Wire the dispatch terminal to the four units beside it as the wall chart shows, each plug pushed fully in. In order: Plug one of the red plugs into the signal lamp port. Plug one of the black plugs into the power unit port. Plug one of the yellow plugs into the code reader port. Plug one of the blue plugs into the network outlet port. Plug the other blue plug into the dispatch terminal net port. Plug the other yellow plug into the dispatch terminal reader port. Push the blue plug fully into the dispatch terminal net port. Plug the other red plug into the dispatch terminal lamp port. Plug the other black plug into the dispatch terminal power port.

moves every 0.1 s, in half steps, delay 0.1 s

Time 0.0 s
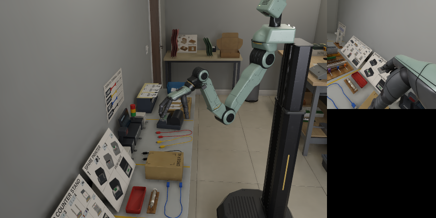C524 R513662600487596477404481478115t519487648i527625649m505626650r484626645e590685646

hold
Rm500498500
Ri497500500m500477498r500488501
Ri495500500m501448482r500451492
Ri493500499m502435455r502429465
Rm502452449r503438437
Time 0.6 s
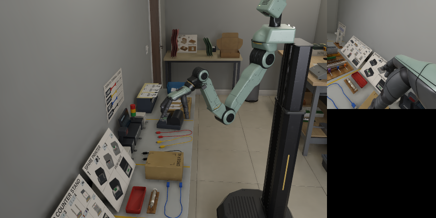C524 R513662600487596477404481478093t519487648i523624649m506574632r483578637e590685646

Rm502478463r503470443
Rm501495485
Rm501498492r500500491
Ri499500500m500500494r500500498
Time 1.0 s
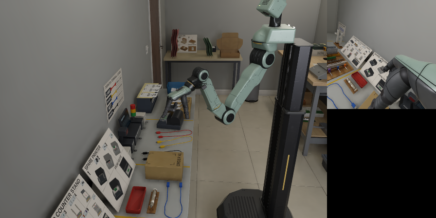C524 R513662600486596477404481478081t520487647i520621650m508553594r486548580e590685646

R507500492500498500500t500503501i500497500
R515500478500496500500t500507501i500494500m500500498
R526500463500492500500t500510501i500491500
R534500450500488500500t500511501i500491500
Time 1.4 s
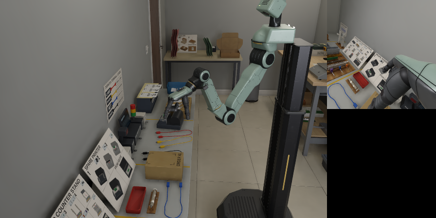C524 R516662595487596477405481475070t520494649i520614650m508553590r486548580e591685644

R539500442500486500500t500511500i500490500
R537500446500488500500t500511500i500489498
R531500456500490500500t500510500i500489492
R523498467500492500500t500508497i501489486
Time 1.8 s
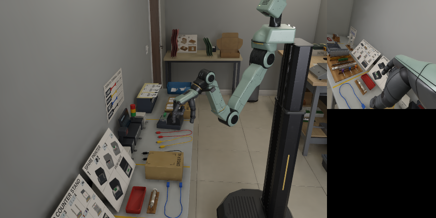C524 R524662584489597476408481466050t520507649i520599648m508553590r486548580e595685639

R515498481t500509491i502491483
R505500493499498498500t501510485i502491488
Rt502510482i502491494
Rt502509488i502490499
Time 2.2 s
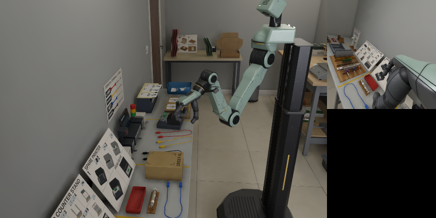C524 R526662581490597476408482464031t521520635i522587631m508553590r486548580e595685638

Rt501509494i501495500
Rt500510499i500496500
Rt500501500i500497498m500500499r500500499
Rt500494501i500499500m499500500r501500500
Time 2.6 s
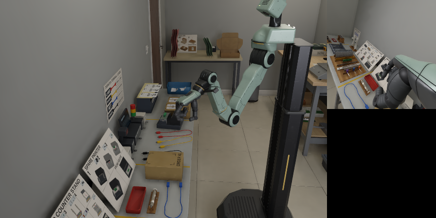C524 R526662581490597476408482464017t522530629i523580630m508553589r486548580e595685638

Rt500495499m500500501
Rt500502499m500500501
Rt500506499r499500500
Rr499500500
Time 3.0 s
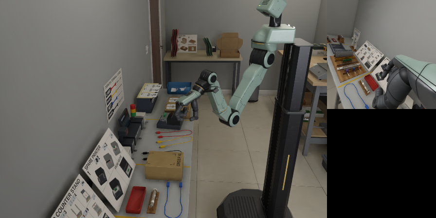C524 R526662581490597476408482464020t522527629i523580631m508552590r487548580e595685638

Rt500505500 B501500499
Rt501506498i501493497m500500498r500500498 B507500493
Rt501500500i500499500m500500499r500501500 B519500482
Rt500499500 B533499469
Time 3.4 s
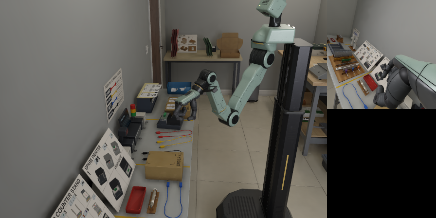C524 R521662584489596476408481467012t523534628i524576629m508552589r486548579e591685640

R487504505t499499501i499504501m500500501r500500501 B543498459
B549498454
Rt500501500i500501500 B551498453
B550498454
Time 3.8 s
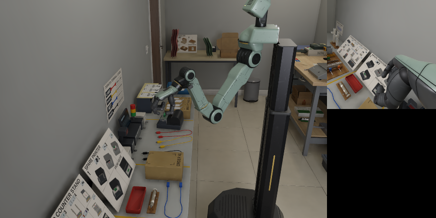C524 R488662609487597478404482479014t522533629i523580630m508552590r486548580e566685654

B544498459
B534499468
B521499480
B509500492
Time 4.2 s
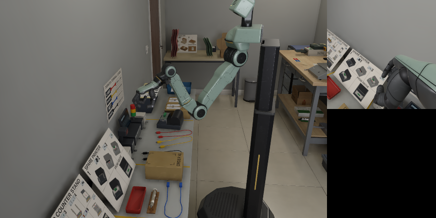C524 R466663630485597479402482489014t522533628i523580630m508552590r486548580e549685667

R512496493 B501500496
B499500493
B499500486
B499500480
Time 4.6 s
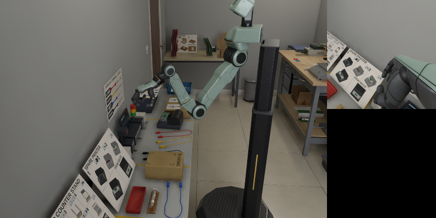C524 R467662633484597480402482491014t522533628i523580630m508552590r486548580e549685669

B499500475
R501498502 B499500471
B499500466
B499500461
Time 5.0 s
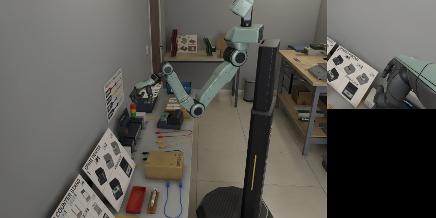C524 R463662647482597481402482500014t522533628i523580630m508552590r486548580e548685676

B499500457
R497502504 B499500453
B499500448
B499500445
